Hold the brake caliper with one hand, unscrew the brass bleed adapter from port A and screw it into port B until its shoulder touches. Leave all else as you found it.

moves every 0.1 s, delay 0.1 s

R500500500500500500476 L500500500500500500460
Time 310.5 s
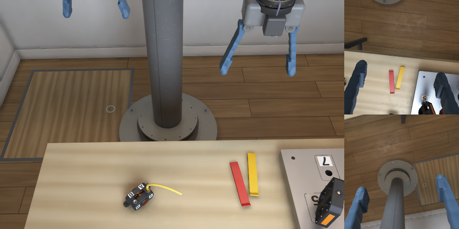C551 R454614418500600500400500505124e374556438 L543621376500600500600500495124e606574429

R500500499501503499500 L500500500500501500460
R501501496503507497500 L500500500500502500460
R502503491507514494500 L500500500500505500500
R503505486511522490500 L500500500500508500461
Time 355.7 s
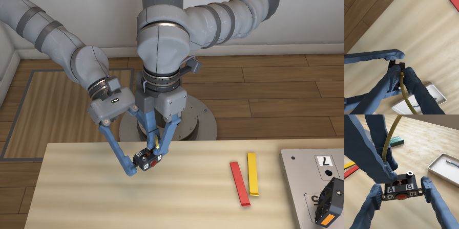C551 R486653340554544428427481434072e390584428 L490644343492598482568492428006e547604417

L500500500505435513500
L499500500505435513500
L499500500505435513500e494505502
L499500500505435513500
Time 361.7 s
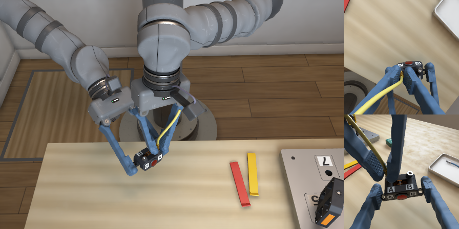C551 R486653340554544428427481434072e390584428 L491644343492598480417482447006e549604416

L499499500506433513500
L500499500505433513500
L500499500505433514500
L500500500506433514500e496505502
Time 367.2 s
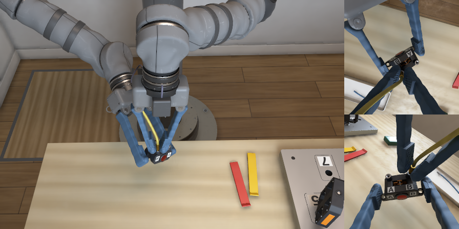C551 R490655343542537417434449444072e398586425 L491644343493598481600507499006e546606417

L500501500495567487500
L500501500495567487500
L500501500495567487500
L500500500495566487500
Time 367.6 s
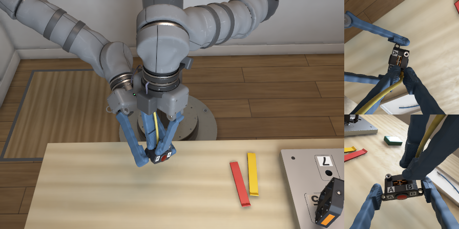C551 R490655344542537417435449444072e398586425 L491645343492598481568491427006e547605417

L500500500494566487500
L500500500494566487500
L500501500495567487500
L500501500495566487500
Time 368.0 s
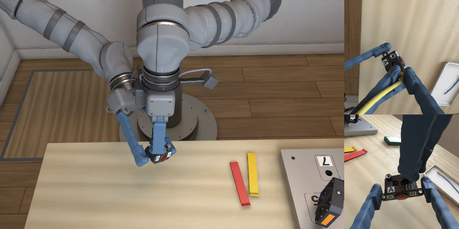C551 R490655344542537417434449444072e398587425 L491645343492598481494480402006e548604417

L500501500495566487500
L500500500494566487500
L500500500494567487500
L500500500494567487500
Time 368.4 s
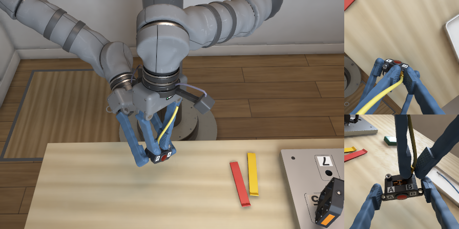C551 R490655344542537417434449444072e398587425 L491645343493598481424482438006e549603416

L500500500495567487500
L500499500495566487500
L500499500495566487500
L500499500495566487500
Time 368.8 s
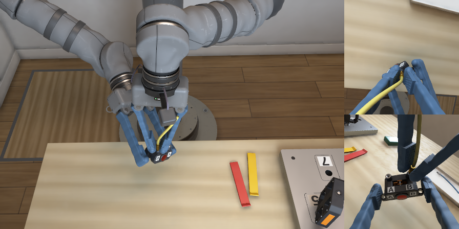C551 R490655344542537417435449444072e398586425 L491644343493598481401495513006e549602416

L500499500495567488500
L500499500495567488500
L500499500495563488500
L500499500496544492500
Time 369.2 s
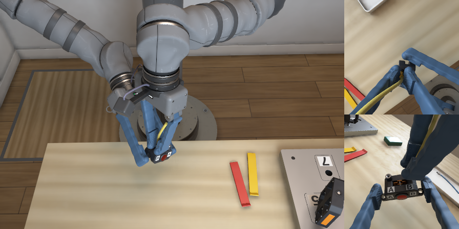C551 R490655344542537417435449444072e398586425 L491644343492598481441511580006e550602416

L500499500498523496500
hold
hold
hold
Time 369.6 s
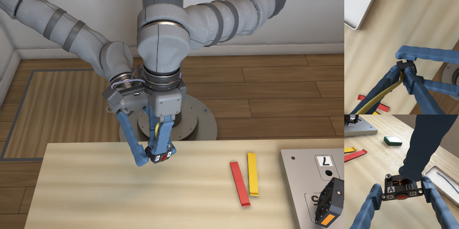C551 R490655344542537417434449444072e398586425 L491644343492598481467515593006e550602416

L501499500500500500510
L501499500500500500507
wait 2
L500499501500496500500
L500500501502478504500e497503501
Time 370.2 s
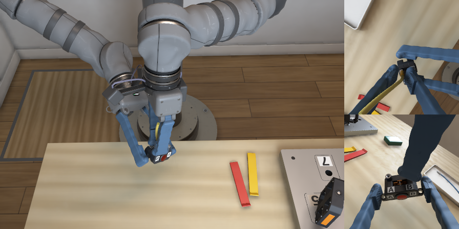C551 R490655344542537417434449444072e398586425 L491644343492598481467516593013e551602415

L499500500504457508500
L499501500505441512500
L499500500505435513500
L500500500505434513500
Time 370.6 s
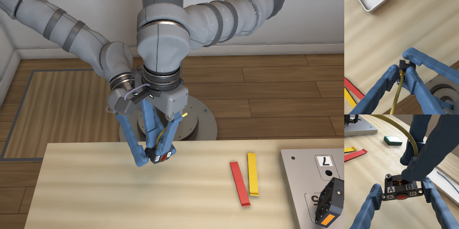C551 R490655344542537417434449444072e398586425 L491644343492598481425507566013e550602416

L500500500505434513500
L500501500506434513500
L500501500506434513500
L500500500506434512500
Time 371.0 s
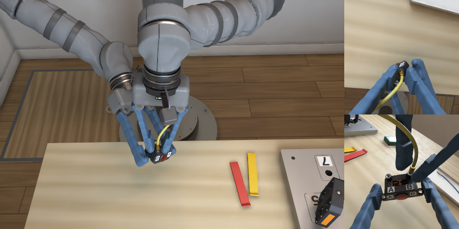C551 R490655344542537417434449444072e398586425 L491644343492598481401490493013e550603416

L500500500505434512500
L500500500505434512500
L500500500505434513500
L500500500505434513500e497504502
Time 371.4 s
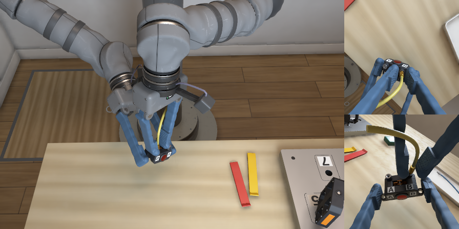C551 R490655344542537417434449444072e398586425 L491644343492598481438480424013e549603416

L500500500505434513500
L499501501506434513500
L500501500506434513500
L500500500506434513500
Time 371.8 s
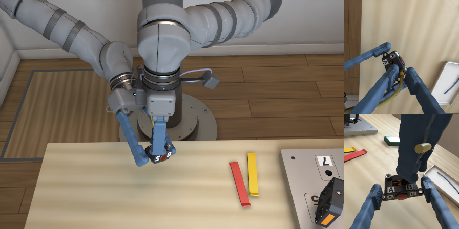C551 R490655344542537417434449444072e398586425 L491644344492598481514482403013e549604416

L500500500505434513500
L500500500505434513500
L500500500505434513500
L500500500506434513500
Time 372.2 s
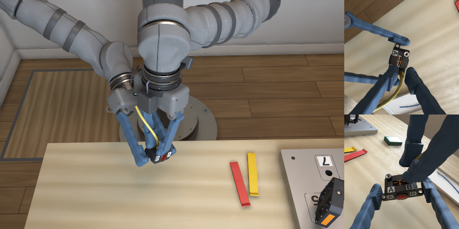C551 R490655344542537417434449444072e398586425 L491644343492598481581495442013e548605417

L500500500506434513500
L500500500506434513500
L500500500505438512500
L500501500503456508500
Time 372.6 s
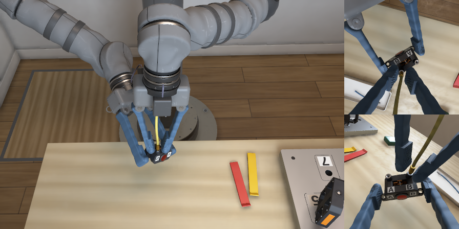C551 R490655344542537417434449444072e398586425 L491644343492598481598512517013e547605417

L500501500502477504500
hold
L500500500500499501487
hold
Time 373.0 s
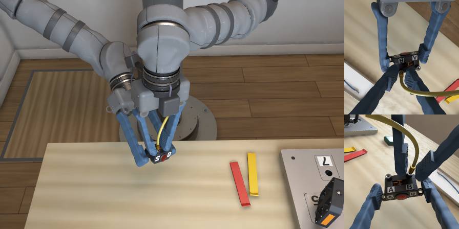C551 R490655344542537417434449444072e398586425 L491645343492598481588516545013e547606417

hold
hold
hold
hold
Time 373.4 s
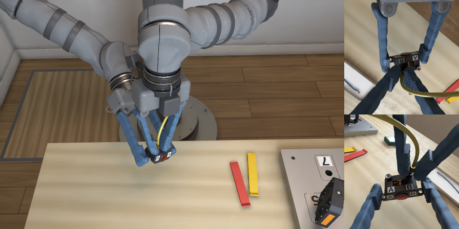C551 R490655344542537417434449444072e398586425 L491645343491598481588517545006e547606417

hold
hold
L500500500498522495500
L500500500496544491500
L500500500495561487500
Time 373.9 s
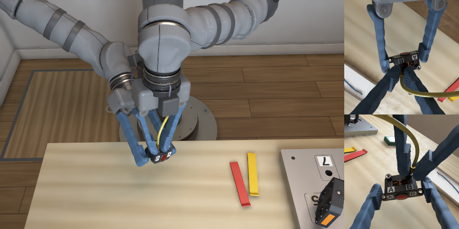C551 R490655344542537417434449444072e398586425 L491645343492598481593515533006e547606417

L500500500495565487500
L500499500494566487500
L500499500494566487500
L500499500494566487500
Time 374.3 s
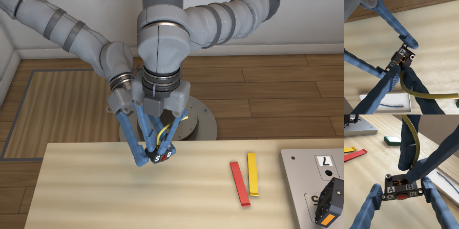C551 R490655344542537417434449444072e398587425 L491645343492598481590499457006e548605417

L500500500494566487500
L500500500494566487500
L501500500494566487500
L500500500494566487500
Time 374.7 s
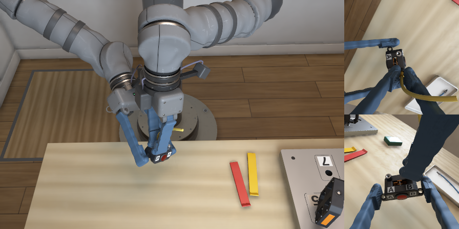C551 R490655344542537417434449444072e398587425 L491645343491598480532484407006e549604416

L500500500494566487500
L500500500494566487500
L500500500494566487500e500501500
L500500500494566487500e500501501
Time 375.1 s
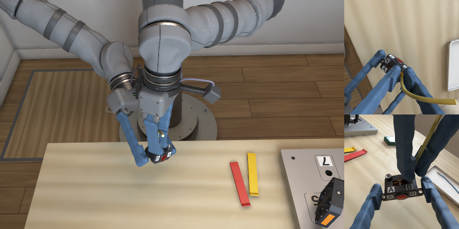C551 R490655344542537417434449444072e398586425 L491645343491598481453479414006e550603416

L500500500494566487500
L500499500494566487500
L500499500494566487500
L500500500494566487500
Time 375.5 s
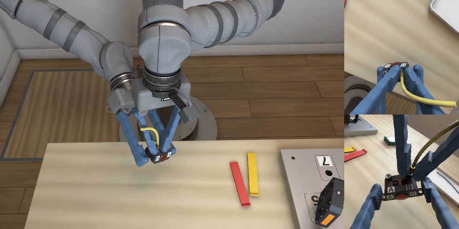C551 R490655344542537417434449444072e398586425 L491645343491598481404487475006e550603416

L500500500494566488500
L500500500494566488500
L500499500494566488500
L500499500494566487500
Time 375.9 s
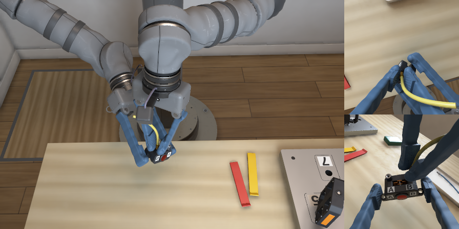C551 R490655344542537417434449444072e398586425 L491645343491598481414502552006e550602416

L500499500494562488510
L500500500496544491507
hold
hold
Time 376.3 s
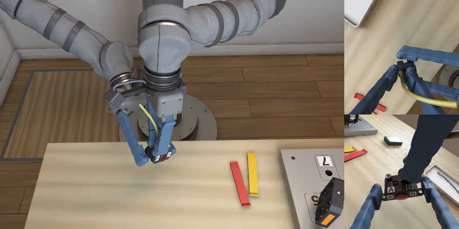C551 R490655344542537417434449444072e398587425 L491645343492598481465515592016e551602416

L500500500500498501500
L500500500502479505500
L500500500504457509500
L500500500506441512500
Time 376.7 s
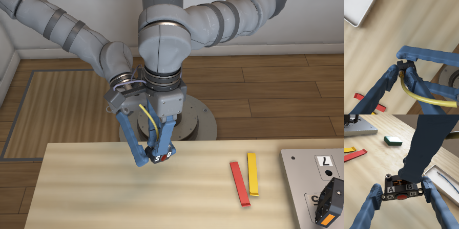C551 R490655344542537417434449444072e398586425 L491645343491598481455513589013e551602416

L500500500506435513500
L500500500506434513500
L500500500505434513500e498504502
L500500500506434513500
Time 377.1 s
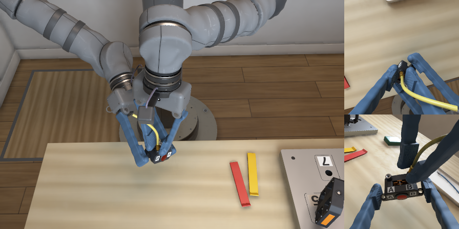C551 R490655344542537417434449444072e398586425 L491645343491598481406497533013e551602416

L500500500506434513500
L501500500506434513500
L500501500506434512500
L500500500506434513500
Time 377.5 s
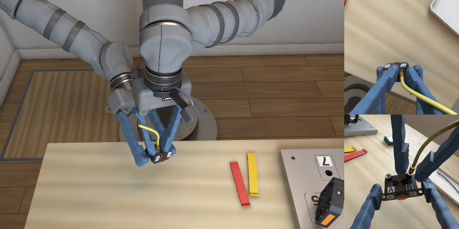C551 R490655344542537417434449444072e398586425 L491645343491598480412483455013e550603416

L500500500506434513500
L500500500506434513500
L500500500506434513500
L500500500506434513500
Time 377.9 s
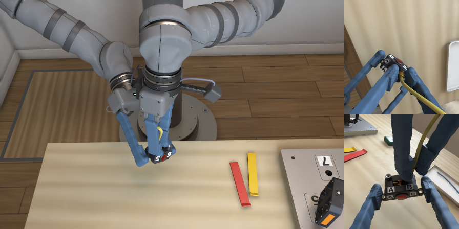C551 R490655344542537417434449444072e398586425 L491645343491598480474479406013e550604416

L500500500506434513500e496504502
L500500501506434513500
L500501501506434513500
L501500500506434513500
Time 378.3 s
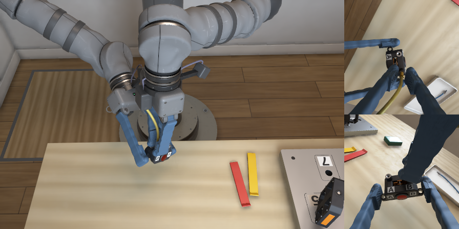C551 R490655344542537417434449444072e398586425 L491645343491598480552488415013e549605417

L500500500506434513500
L500500500506434513500
L500500500506434513500
L501500500506434513500
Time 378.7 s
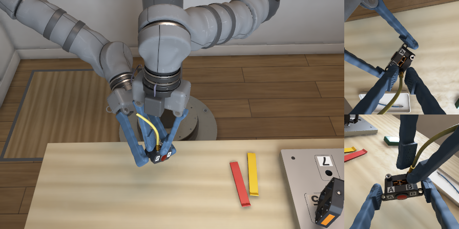C551 R490655344542537417434449444072e398586425 L491645343492598481597504477013e548605417

L500500500505438512500
L500500500504456508500
L499500500502477504500
hold
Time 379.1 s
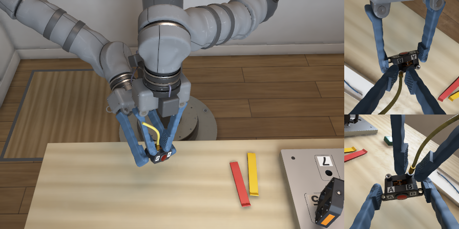C551 R490655344542537417434449444072e398586425 L491645343492598481589515542013e547606417

L500500500500499500487
hold
hold
hold
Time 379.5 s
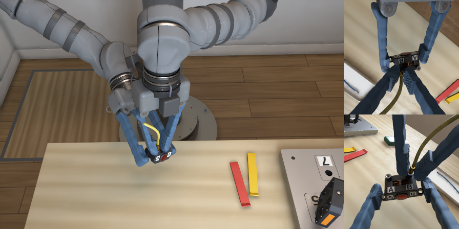C551 R490655344542537417434449444072e398586425 L491645343492598481588516545007e547606417

hold
hold
L500500500498522496500
L500500500496544492500
L501500500495561488500
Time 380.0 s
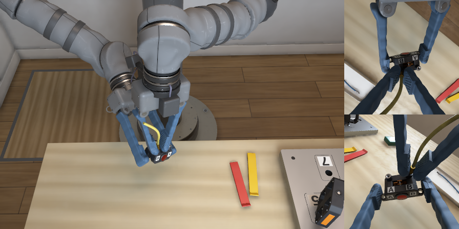C551 R490655344542537417434449444072e398586425 L491645343492598481590515540006e547606417

L501500500495565487500
L500500500495566487500
L500500500495566487500
L501500500495566487500
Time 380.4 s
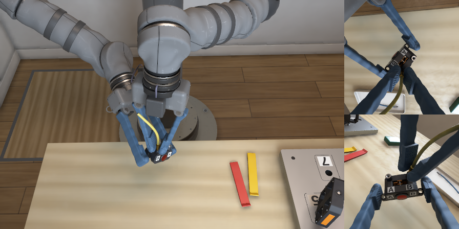C551 R490655344542537417435449444072e398586425 L491645343492598481594501467006e548605417

L501500500494566487500
L501500500495566488500
L501500500495566488500
L501500500495566487500
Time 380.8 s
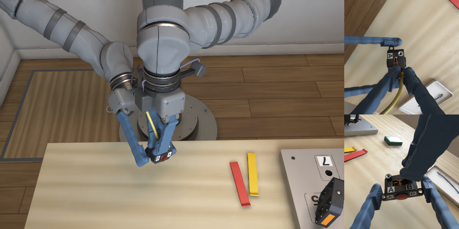C551 R490655344542537417435449444072e398586425 L491645343492598481541486410006e548604416

L501500500494566487500
L501500500494566487500
L501500500495566487500
L501500500495566487500
